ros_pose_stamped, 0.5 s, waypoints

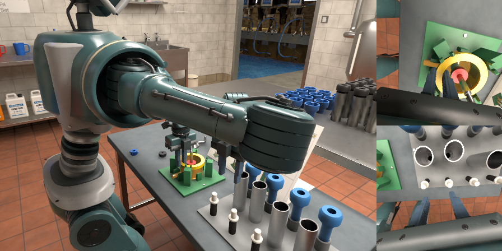R 300 -280 184, 0 0 -100, 17 -99 0, 44. L 312 1 73, 0 -1 -100, 100 0 0, 14. Base. Camera -132 -722 601, 50 76 -40, 84 -55 1
right_pose: {position: {x: 0.2997, y: -0.2804, z: 0.1844}, orientation: {x: -0.996, y: -0.086, z: -0.001, w: 0.002}}
right_gripper: {position: 0.0441}
left_pose: {position: {x: 0.3117, y: 0.0007, z: 0.0730}, orientation: {x: 0.706, y: 0.708, z: -0.003, w: 0.001}}
left_gripper: {position: 0.0144}
base: {forward: 0.0000, left: 0.0000, turn_left: 0.000}

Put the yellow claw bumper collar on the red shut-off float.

right_pose: {position: {x: 0.3002, y: -0.2802, z: 0.1846}, orientation: {x: -0.996, y: -0.086, z: -0.001, w: 0.002}}
left_pose: {position: {x: 0.3118, y: 0.0004, z: 0.0738}, orientation: {x: 0.705, y: 0.709, z: 0.001, w: -0.001}}
left_gripper: {position: 0.0294}
base: {forward: -0.0004, left: 0.0002, turn_left: 0.000}
